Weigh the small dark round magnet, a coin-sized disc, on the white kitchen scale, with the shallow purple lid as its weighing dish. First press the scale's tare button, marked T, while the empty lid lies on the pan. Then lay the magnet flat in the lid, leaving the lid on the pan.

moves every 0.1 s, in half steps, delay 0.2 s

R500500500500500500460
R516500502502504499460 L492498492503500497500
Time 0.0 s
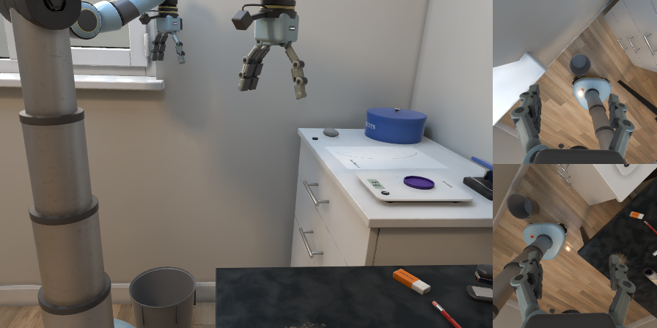C520 R513534438500600499575500434104e497476360 L437534584500600500576500435104e388503528

R544500504505510495460 L482498479508500494500
R573498505508518492460 L469500464513500489500
R595498506509524488460 L462500454516500485500
R607498509510528484468 L455500448518500486500
R609498509510528484500 L453500448518500484500
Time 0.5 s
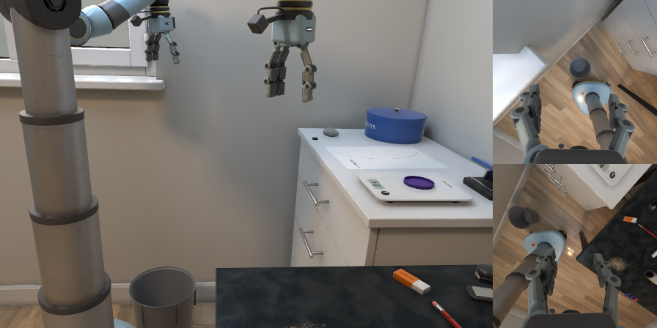C520 R525534439504600503569499427057e501471360 L433534579506600507576500435104e382507522

R611498510510528482500 L458500453516500485500
R611498510508528481500 L464500461513500489500
R611500510508528481500 L477500474510500494500
R613500510507528481500
R613498510507528481500 L500500498500500500500
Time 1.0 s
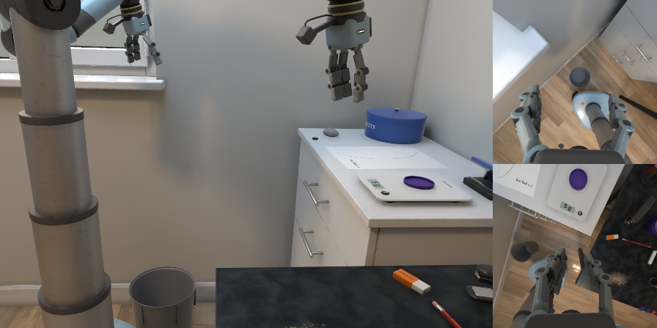C520 R554533441520598508547498412033e505473366 L422534567519596522576500435104e365515503

R611498510505528481500
R593498507504524482500
R567498505501516486500
R538498503500510490500
hold
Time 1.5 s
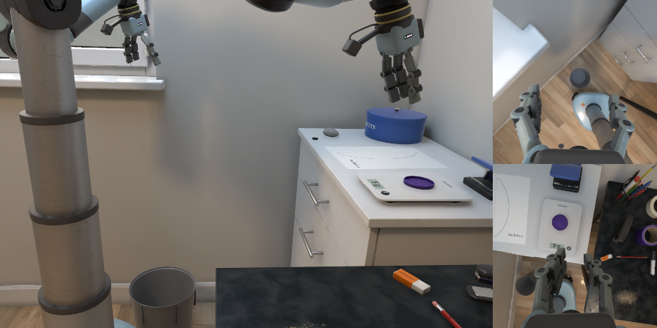C520 R582533443536593506525497403033e507484380 L421534566519596522576500435104e364515500

R502500500
hold
hold
R500502500 L500504500
R500512500e500512498 L500512500e498512501
R498524500e500526498 L498524500e497526503
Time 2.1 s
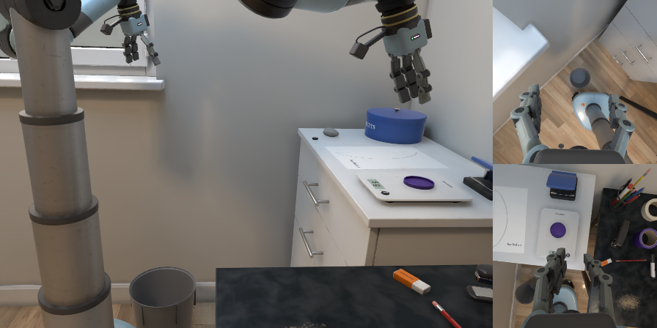C520 R585533443539592505522496403033e507486384 L421534566519596522576500435104e364515500

R498536500e500536498 L498536500e498538501
R500544500e500542500 L500546500e496542499
R500550500e498546501 L500552500e497544497
R500548500e498546501 L500550500e497544497
R500544500e500542500 L500544500e498542500
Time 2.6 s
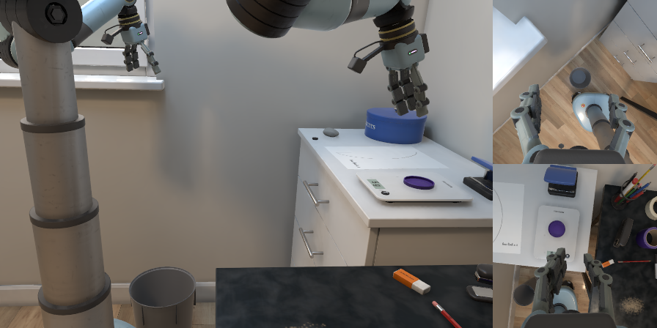C520 R585541443539592505522496403033e507493384 L421542566519596522576500435104e364523500

R500540500e500542500 L500540500e498542500
R498540500e500542500 L500540500e500542500
R498542500e500542498 L500542500e498542500
R500538500e500540498 L498538500e500542502
R500538500e502540499 L498538500e500542502
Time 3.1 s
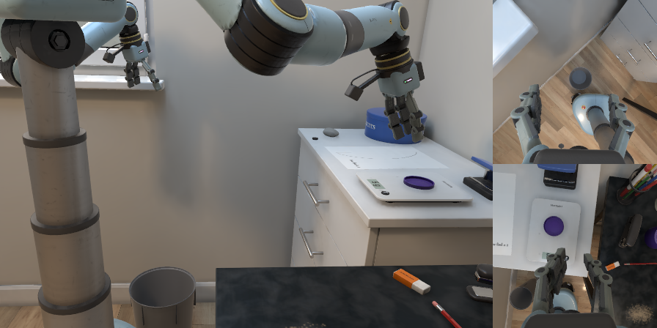C520 R585554443539592505522496403033e506505384 L421554566519596522576500435104e363534500

R500542500e500542500 L500542500e500542500
R500542500e500542500 L500542500e500542500
R500540500e500540498 L500542498e500542500
R498538500e502538499 L500538500e500542502
R498540500e500540498 L500540500e500542502
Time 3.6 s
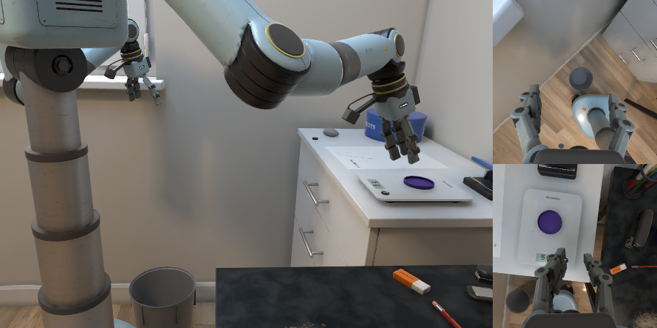C520 R585565443539592505522496403033e507516384 L421565566519596522576500435104e363545500

R500538500e502540499 L500538500e500542502
R500532500e505536497 L500532500e501542504
R500520500e505526495 L500520500e503534505
hold
hold
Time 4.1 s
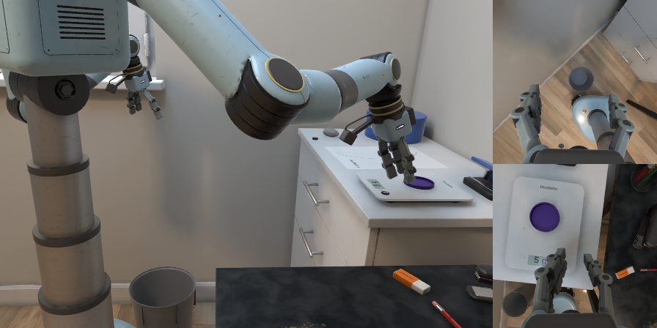C520 R585575443539592505522496403033e507526383 L421576566519596522576500435104e364557500

hold
hold
hold
R497518503
R494534507
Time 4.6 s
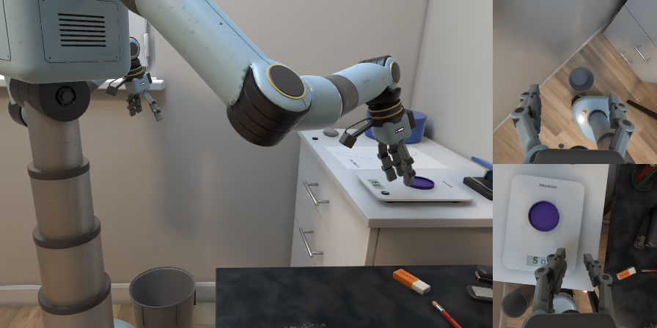C520 R585576443539592505522496403033e508528383 L421577566519596522576500435104e364559500

R494536507
R498528501
R498522500
R500516500
hold
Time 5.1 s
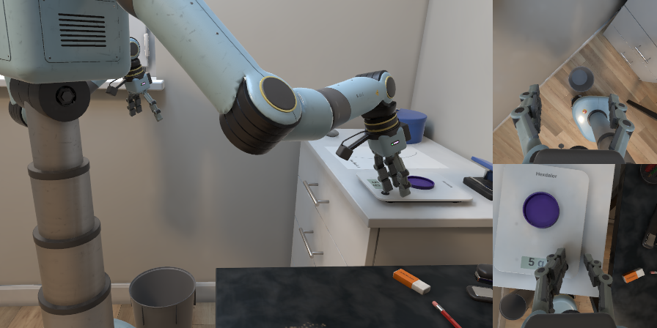C520 R584584444539592505522496403033e505532386 L421577566519596522576500435104e364559500

R499510498 L500500500
hold
hold
R498484501
R497456512500498500500
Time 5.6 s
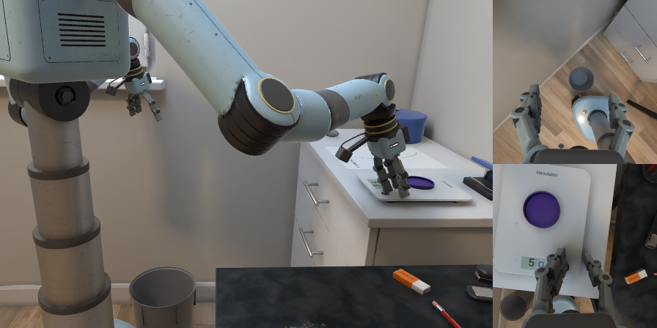C520 R584584445539592506522497403032e505532386 L421577566519596522576500435104e364559500

R494432535500496500500
R489424555500494500500
R486444579502492499500
R484468593504490499500 L500500500
R481488600504490499500
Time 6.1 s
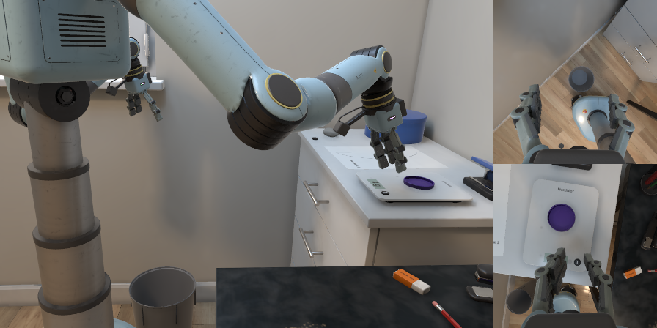C520 R583570453539592508525497403033e508531389 L421577566519596522576500435104e364559500

R480496604502490499500
R480498604503490497500
R480498604505490497500
R480498604504488499500
R480498604504488499500
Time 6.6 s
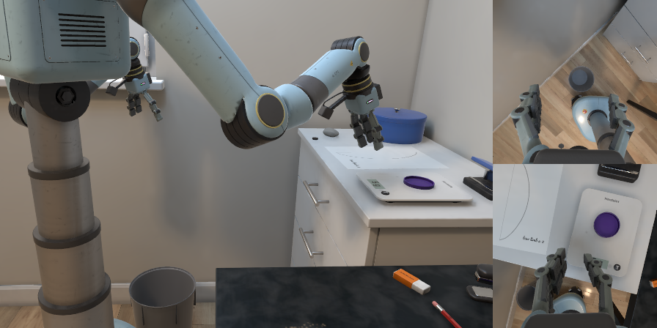C520 R578568481539591514534500406033e504540415 L421577566519596522576500435104e364559500

R480498604504490499500
R480498602504490499500
R480498602504490499500
R480498602505490497500
R480498602505488497500
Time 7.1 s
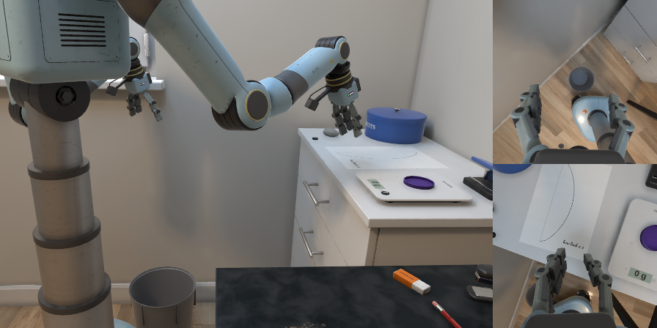C520 R572568509537590521544503410033e498540441 L421577566519596522576500435104e364559500

R480498602506488499500
R480500602506490499500
R480502602504490499500
R480508602504488499500
R481510596506490499500
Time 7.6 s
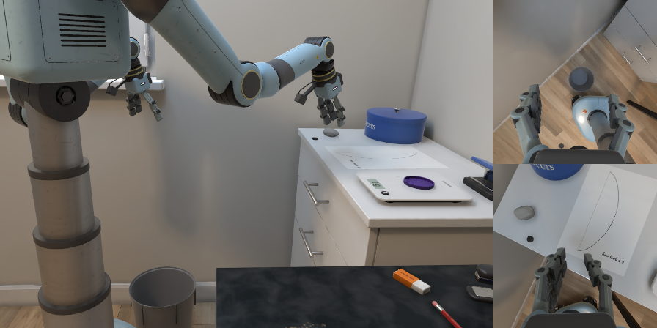C520 R567568537536589528553506415033e494532461 L421577566519596523576500435104e364559500

R486510575504492499500
R490508551504494501500
R496506524
R501502506502500500500
hold
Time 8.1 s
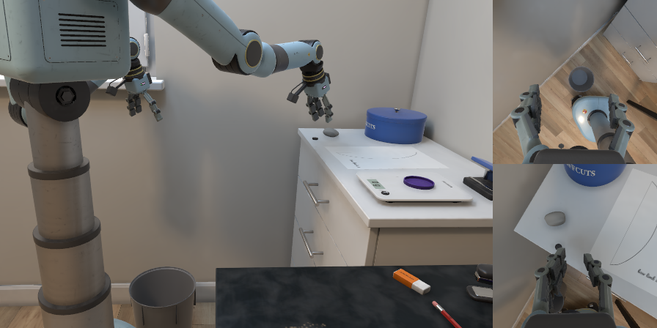C520 R563570558533588533559508420033e495516475 L421577566519596522576500435104e364559500

hold
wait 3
L500502500
Re498510500 L500506500e498508501
L498510500e498512501
R498498500e498520500 L498512500e500514502
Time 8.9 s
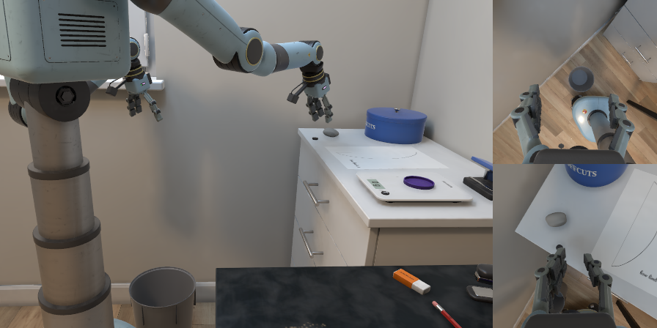C520 R563571558533588534559508420033e495515476 L421577566519596522576500435104e364559500

Re498520500 L500514498e500516500
Re500522500 L500518498e500520500
Re500524500 L500522500e500522500
Re500528500 L500524500e500526502
Re500530502 L500526500e500528502
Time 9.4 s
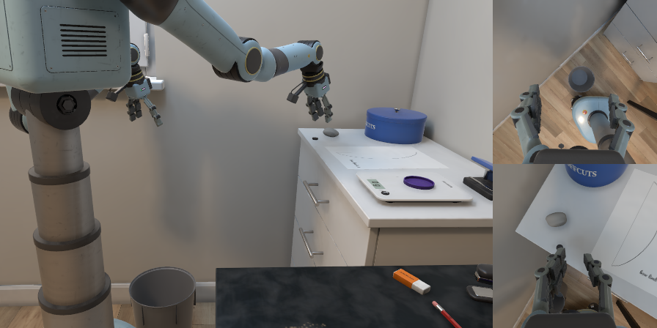C520 R563571558533588534559508420033e495520476 L421582566519596522576500435104e364563500

R500498498e501532502 L500530500e500532502
Re501532502 L500532500e500534500
Re501534504 L500534498e500536500
Re503534505 L500536498e500538500
Re503536507 L498538500e500540502
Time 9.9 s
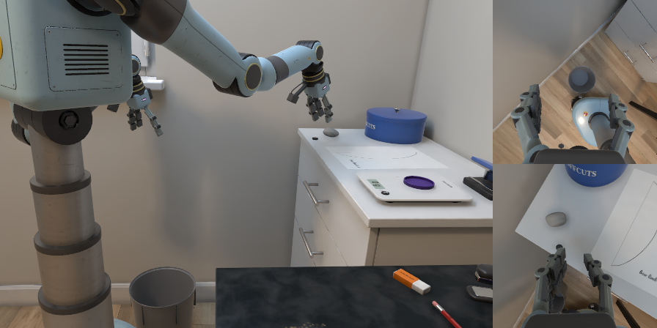C520 R563570558533588534559508420033e495529476 L421590566519596522576500435104e364571500

Re504536507 L498540500e500542502
Re504536507 L500542500e500544502
Re504536507 L500542500e500544502
Re506536508 L500542500e500544500
Re506534510 L500544498e500544500
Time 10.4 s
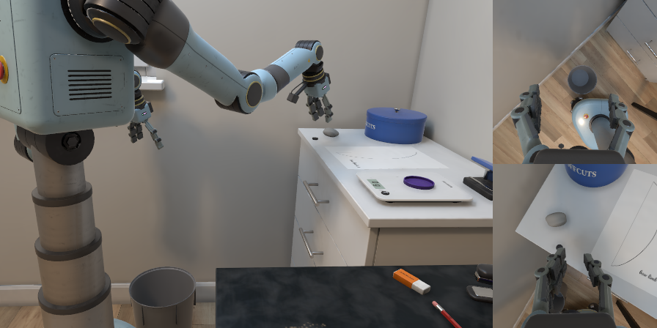C520 R563570558533588534559508420033e496538478 L421601566519596522576500435104e364582500

Re506534510 L500546498e498544500
R500498500e506532510 L500548500e498544500
Re508532510 L498548500e498544500
Re508532510 L498546500e498544500
Re508532510 L500544498e498544500
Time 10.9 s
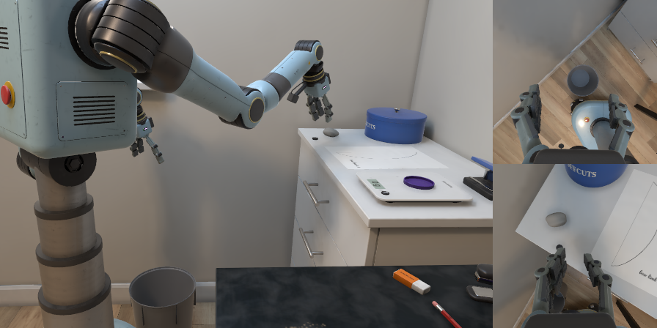C520 R563570558533588534559508420033e498548480 L421614566519596522576500435104e364594500

Re508530510 L500544500e500544500
Re507530512 L500544500e500544502
R499500498e509530512 L500544500e500544502
Re509530512 L500542498e500544502
Re509528512 L500540498e501544502
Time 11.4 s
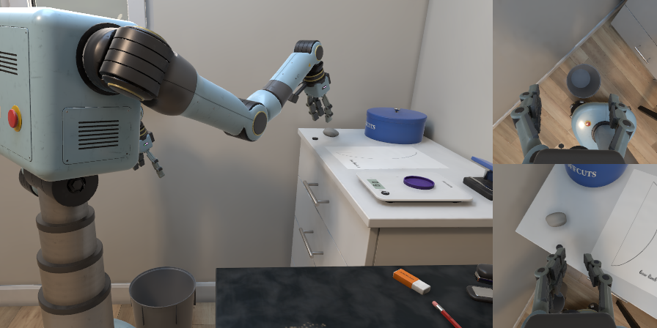C520 R563570558533588534559508420033e500556483 L421626566519596522576500435104e364606500

Re511526513 L500538500e501544502
R500500500e511526513 L498536500e501544504
Re511526513 L498534500e503544505
Re509522512 L500532500e503540505
Re508518510 L502530500e501532502
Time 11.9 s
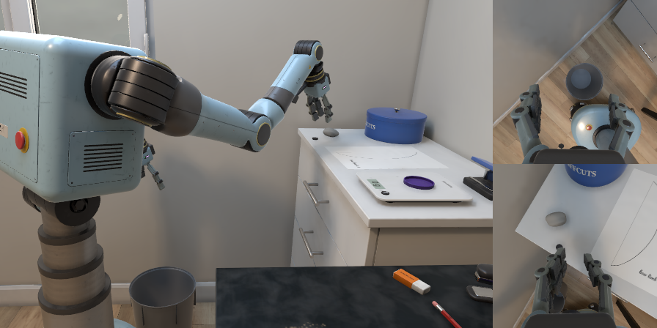C520 R563570558533588534559508420033e503564487 L421637566519596522576500435104e364618500

R500500500e506516508 L500526500e500528502
Re506516508 L500524498e500524502
Re504514507 L500522498e500522500
Re505510505 L500518500e500518500
Re503510505 L498516500e498516501
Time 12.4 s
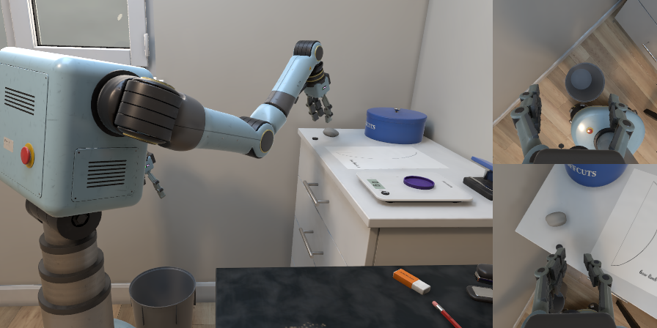C520 R563570558533588534559508420033e505569489 L421644566519596522576500435104e364627501

L498512500e498512501
L500510498e500510500
R500502498
L500502500
R500500500
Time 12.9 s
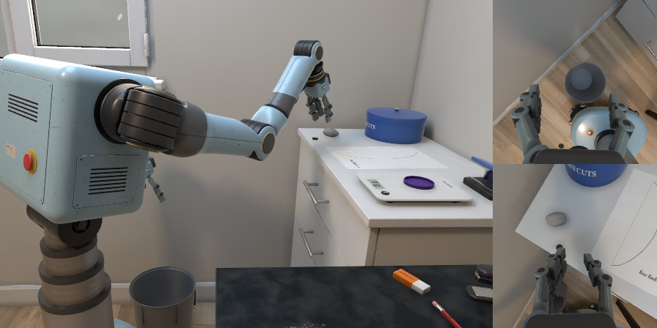C520 R563570558533588534559508420033e506571491 L421648566519596522576500435104e364630501

hold
hold
hold
R495516511497498503500
R492532527494498509500
R489546545492496515500
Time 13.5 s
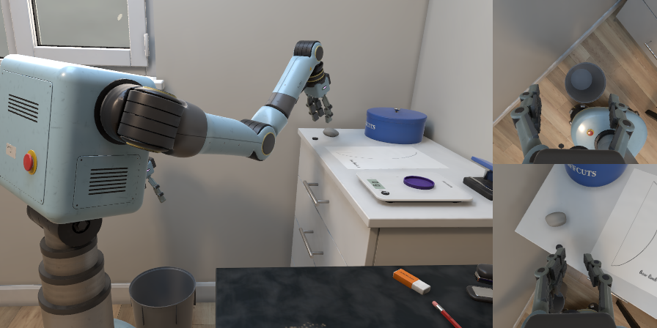C520 R563571558533588534559508420033e506571491 L421648566519596522576500435104e365631501

R488548551492494517500
R490540541493496513500
R492524525496498507500
R495512511499498504500
R499504506
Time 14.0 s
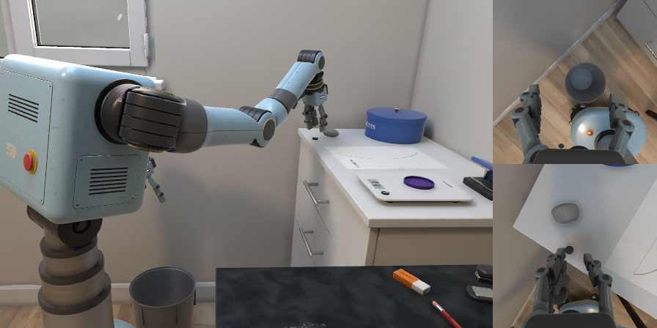C520 R561581567523593529561510421033e506562494 L421648566519596522576500435104e365631501

R500500502
R498500500500500500500
hold
hold
hold
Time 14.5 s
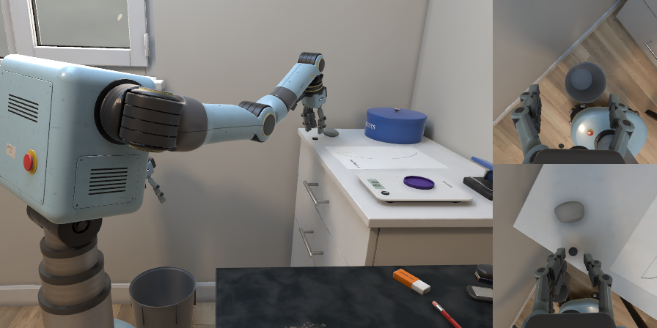C520 R560583570520594528561510421033e506560494 L421648566519596522576500435104e365631501

R510512517500500500495
R522524530
R517528523
R508524510
R501518502
R500512500
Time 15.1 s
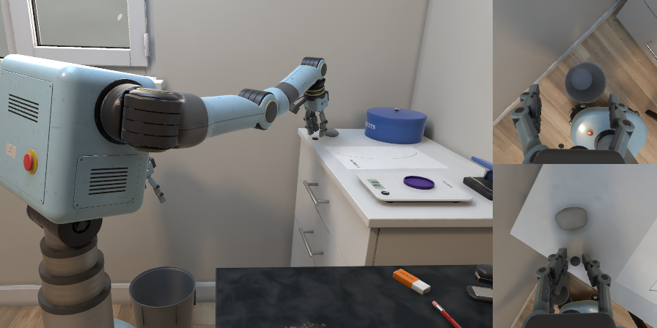C520 R563588574520594527561510421028e507552495 L421648567519596522576500435104e365631501

R500506500
hold
hold
R500506500500500500490
hold
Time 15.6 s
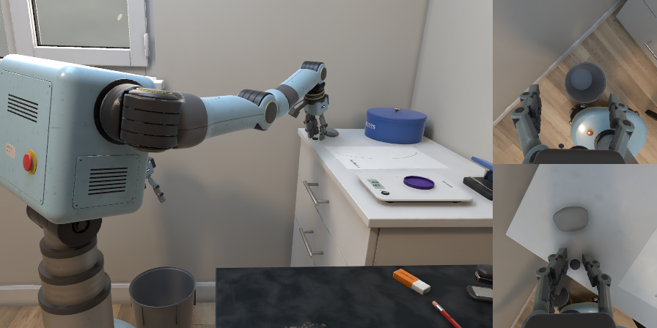C520 R564590574520594528561510421028e507553495 L421648566519596522576500435104e365631501

hold
R503506497498500500497
hold
hold
hold
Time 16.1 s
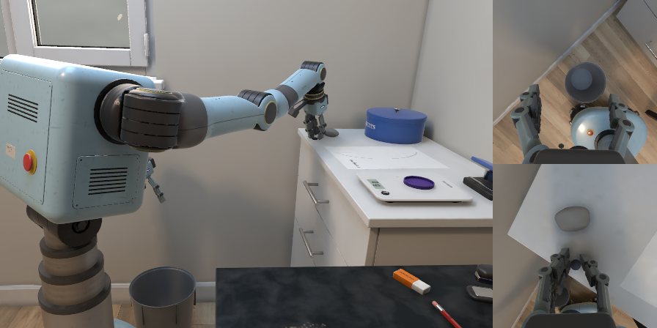C520 R563590575520594528561511422019e507553495 L421648566519596522576500435104e365631501

hold
R503494497
R503480495
R504460491500500498500
R507446481503500495500
R515436460506500491500
R525436438509502488500
